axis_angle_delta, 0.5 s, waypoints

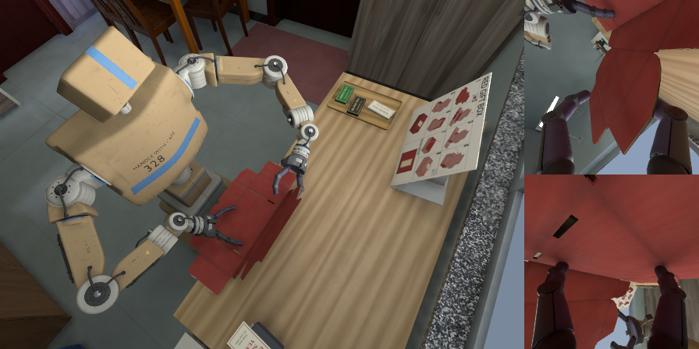R 391 -61 16, 52 53 -66, -72 69 -2, 126, tips 0 -74 146, 0 75 146. L 523 95 163, 17 -96 -20, 63 27 -73, 67, tips 0 43 146, 0 -40 147. Base. Camera 701 -179 962, -32 33 -89, 83 54 -10

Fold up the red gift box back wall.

right position: 0.0 -0.2 -0.5; rotation: 0.30 0.90 -0.32 1.2; thumb: 0.0 0.0 0.1; index: 0.0 -0.3 0.2
left position: -11.8 0.5 -1.3; rotation: 0.51 -0.71 -0.49 26.9; gripper: 6.2; thumb: 0.0 -0.5 0.0; index: 0.0 0.0 0.0
base: 0.0 0.0 0.0
